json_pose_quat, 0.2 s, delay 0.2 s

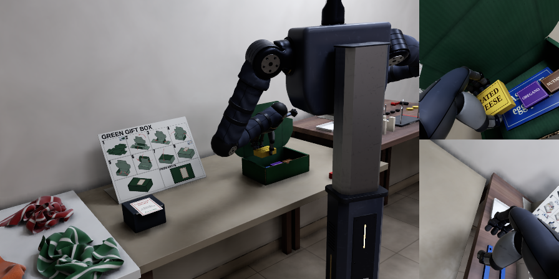R 549 -363 183, 0 0 -100, 98 20 0, 40, tips 15 19 124, 21 74 125, 4 74 125, -12 75 121, -27 77 110. L 405 109 123, 0 1 -100, -95 -32 0, 49, tips 15 -13 124, 21 -78 126, 4 -77 125, -12 -77 122, -27 -74 109. Base. Camera -1103 656 658, 94 -19 -28, -21 -97 -7
{"right": {"position": [0.549, -0.363, 0.183], "rotation": [0.003, 0.631, 0.776, 0.000], "gripper": 0.040, "thumb": [0.015, 0.019, 0.124], "index": [0.021, 0.074, 0.125], "middle": [0.004, 0.074, 0.125], "ring": [-0.012, 0.075, 0.121], "little": [-0.027, 0.077, 0.110]}, "left": {"position": [0.405, 0.109, 0.123], "rotation": [0.003, -0.813, 0.582, 0.001], "gripper": 0.049, "thumb": [0.015, -0.013, 0.124], "index": [0.021, -0.078, 0.126], "middle": [0.004, -0.077, 0.125], "ring": [-0.012, -0.077, 0.122], "little": [-0.027, -0.074, 0.109]}, "base": [0.000, 0.000, 0.000]}

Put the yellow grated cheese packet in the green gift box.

{"right": {"position": [0.548, -0.363, 0.183], "ring": [-0.012, 0.074, 0.121]}, "left": {"position": [0.404, 0.111, 0.106], "rotation": [0.003, -0.812, 0.583, 0.000], "gripper": 0.034, "thumb": [0.014, -0.035, 0.120], "index": [0.021, -0.067, 0.124], "middle": [0.004, -0.070, 0.124], "ring": [-0.012, -0.075, 0.122], "little": [-0.028, -0.074, 0.109]}}
